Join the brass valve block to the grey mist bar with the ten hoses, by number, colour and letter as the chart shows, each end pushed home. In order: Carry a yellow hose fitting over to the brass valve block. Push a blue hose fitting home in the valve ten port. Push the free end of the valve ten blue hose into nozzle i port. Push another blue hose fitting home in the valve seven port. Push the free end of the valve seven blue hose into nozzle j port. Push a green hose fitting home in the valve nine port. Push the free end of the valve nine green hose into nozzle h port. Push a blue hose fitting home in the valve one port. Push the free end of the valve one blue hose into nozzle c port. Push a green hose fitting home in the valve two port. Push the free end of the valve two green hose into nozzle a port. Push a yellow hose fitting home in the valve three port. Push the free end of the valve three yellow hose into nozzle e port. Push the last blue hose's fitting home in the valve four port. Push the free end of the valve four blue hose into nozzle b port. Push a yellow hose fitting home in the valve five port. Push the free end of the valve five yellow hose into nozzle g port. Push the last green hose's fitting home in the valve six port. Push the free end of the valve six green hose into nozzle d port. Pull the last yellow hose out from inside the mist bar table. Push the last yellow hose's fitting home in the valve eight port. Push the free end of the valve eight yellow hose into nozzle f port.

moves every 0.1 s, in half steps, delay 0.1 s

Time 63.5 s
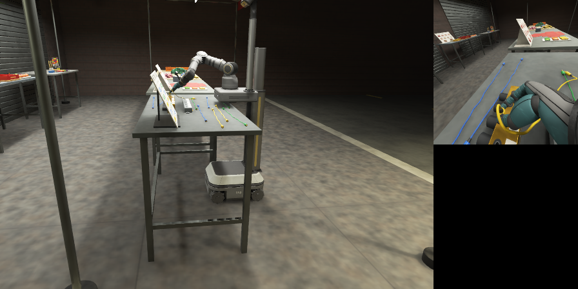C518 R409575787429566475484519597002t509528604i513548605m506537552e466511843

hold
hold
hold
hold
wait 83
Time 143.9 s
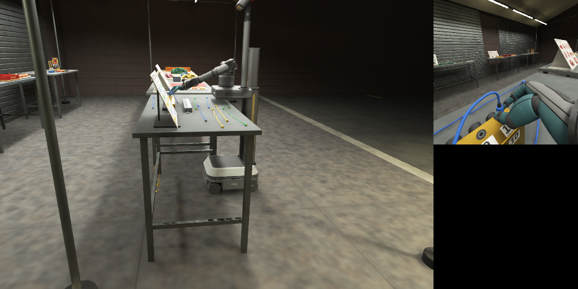C518 R406580808433562458440488579002t516529604i513549606m506538552e524524797

Rt498520492
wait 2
R498502502t499510496i502488496
R498498502t501500500i500499500
R498496500t500499500i500501500
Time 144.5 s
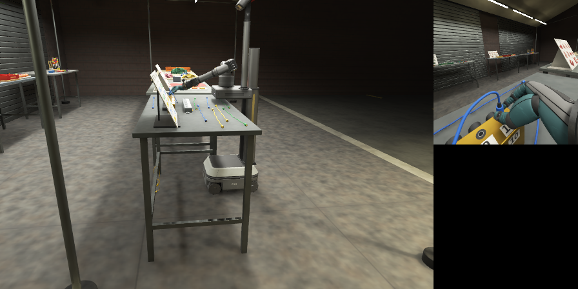C518 R406580808433562458440488579002t516529604i513549606m506538552e524524797

R498494500502500498500t500499500i500502500
R498488498507500495500t500498500
R498482498511502492500t500498500i500502500
R498476498514502490500t498496500i499505499m500499504
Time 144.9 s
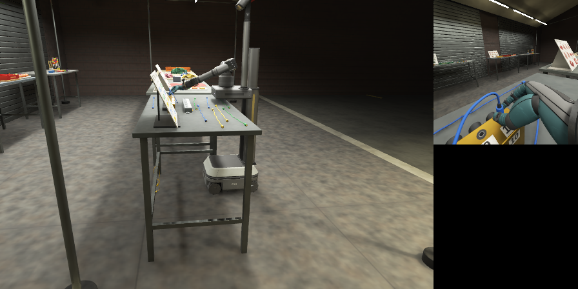C518 R406580808434563459440488579006t516527604i513552606m506538552e524522797

R496476497514502490500t497497500i499503499m500499503
R496480497511502492500t497499500m499499506
R498488500
hold
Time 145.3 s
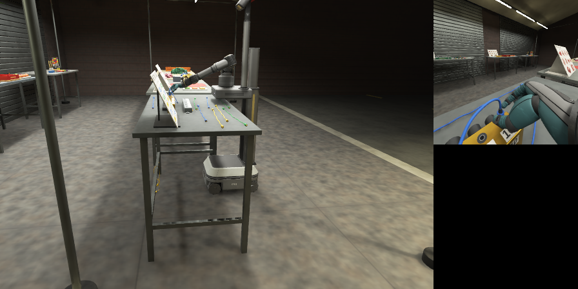C518 R406577807437568464440485578010t514523604i513555605m506537555e523515798

Rm500500502
Rm500500502
Ri500499500
Rt499503500i500497500m500501503
R497500504t500505500i501495500
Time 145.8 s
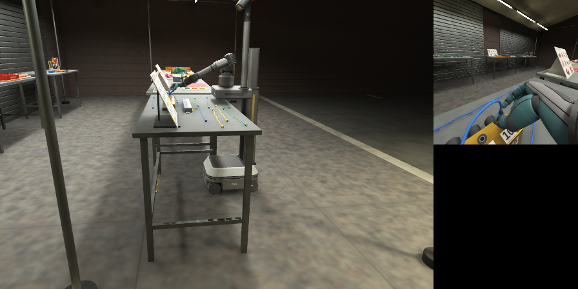C518 R406576807438570466440484578009t513524604i513556605m505536560e522514799

Ri501495500
R495498503t500504500i500495500
R497498504t500501499i500498499
Rt500504499i500496499m500500498
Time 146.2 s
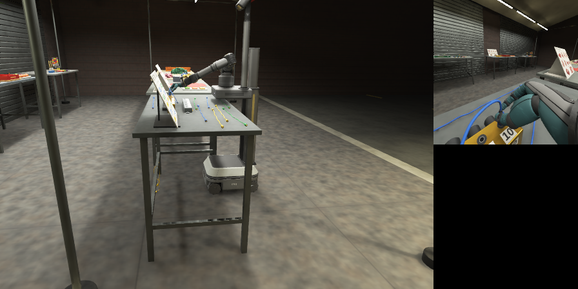C518 R406576807438570466440484578002t513529605i513550606m505537562e522514799

Rt500504499i501496499m500500497
hold
Rm500500497
R498502502
R498506502m500500498
R500510502
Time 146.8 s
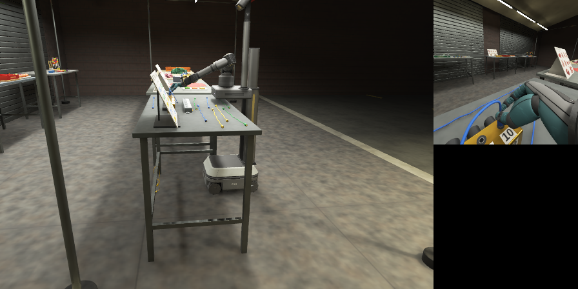C518 R406576807437570466440485578000t513530604i514547605m505537558e522514799

R500514502
hold
hold
hold
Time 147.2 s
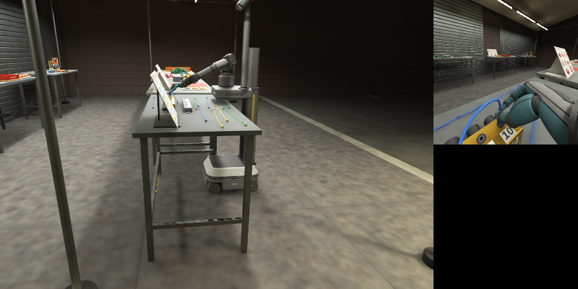C518 R406577807437570466440484578000t516531604i514548605m505537558e522515798

hold
R498508502t498506498i501493497
R499510504t498511496i502488495m500500499
R499514504t498514495i502485494m500500497
R500516502
R500520500t497512495
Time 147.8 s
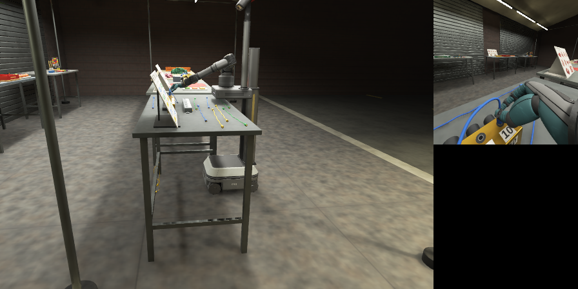C518 R406577808437570466440484578000t517533603i515547605m505537557e522515798

R500522500t497509496i502488495m500501498
R500524498t496504499i501493498m500500499
R498526498t496502499i501494498m500500501
hold
